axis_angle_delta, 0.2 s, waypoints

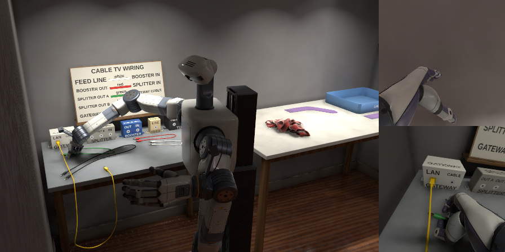R 672 -535 -4, 46 -5 -89, -11 -99 0, 10, tips 18 29 106, 18 65 107, 6 43 74, -10 40 66, -21 39 60. L 369 502 385, 75 -66 1, -66 -75 -9, 96, tips 15 12 123, 21 -106 124, 4 -106 125, -13 -107 122, -28 -104 102. Base. Camera 441 1343 849, -22 -91 -36, -97 24 0

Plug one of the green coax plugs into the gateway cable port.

right position: 0.1 0.0 -0.3; rotation: -0.21 0.37 -0.90 0.2; gripper: 1.1; thumb: 0.0 -0.1 0.0; index: 0.0 0.0 0.0; middle: 0.0 0.0 0.0; ring: 0.0 0.0 0.1; little: 0.0 0.0 0.0
left position: 0.1 -0.1 0.0
base: 0.0 0.0 0.0
